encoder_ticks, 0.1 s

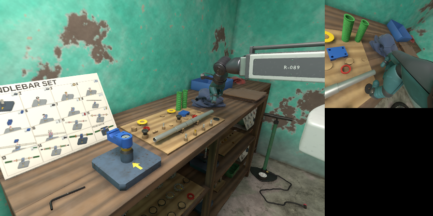R joints -7 83 9 -26 -63 54, 612 8 99, -7 5 -100, 76 -64 -9, 23, tips 16 19 106, 16 78 105, 7 36 86, -8 31 78, -18 33 70. Torso joints 687. Base. Camera -53 769 433, 78 -51 -36, -55 -84 2
1972,2993,9,1753,1335,2666,23,16,19,106,16,78,105,7,36,86,-8,31,78,-18,33,70,687,0,0,2048

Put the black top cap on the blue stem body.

1958,2996,10,1726,1275,2774,24,16,18,106,16,77,105,7,36,87,-8,31,78,-17,32,71,687,0,0,2048
